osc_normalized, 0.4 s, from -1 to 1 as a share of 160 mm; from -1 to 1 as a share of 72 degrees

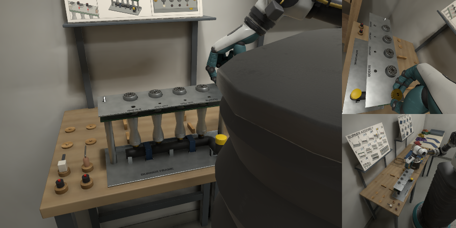R 363 -282 193, 0 0 -100, 90 44 0, 18, tips 14 30 124, 24 63 125, 6 63 125, -10 40 61, -21 39 55. Base. Camera 52 248 393, 62 -65 -44, -73 -68 -2

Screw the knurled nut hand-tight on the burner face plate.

[-0.002, 0.002, 0.001, 0.000, -0.001, -0.442, 0.94, 0.002, -0.025, 0.010, 0.003, 0.014, 0.006, 0.002, 0.026, 0.011, 0.004, -0.002, -0.018, -0.002, 0.001, -0.008, 0.000, 0.000, 0.000]
